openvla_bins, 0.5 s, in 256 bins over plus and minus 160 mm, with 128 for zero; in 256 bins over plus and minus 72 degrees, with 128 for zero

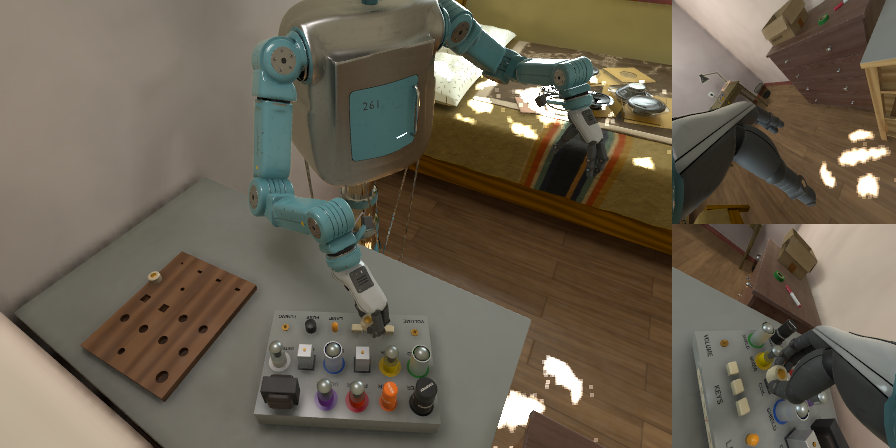R 63 188 759, 3 71 70, 53 58 -62, 21, tips 15 30 124, 24 65 125, 7 66 125. L 631 -168 1024, 3 72 70, -47 -61 64, 96, tips 15 12 123, 21 -106 124, 4 -106 125. Base. Camera 816, -3 -72 -70

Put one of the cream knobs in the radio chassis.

204 139 164 128 123 123 16 128 128 128 128 128 128 128 128 128 128 128 128 128 128 128 255 128 128 128 128 128 128 128 128 128 128 128 128
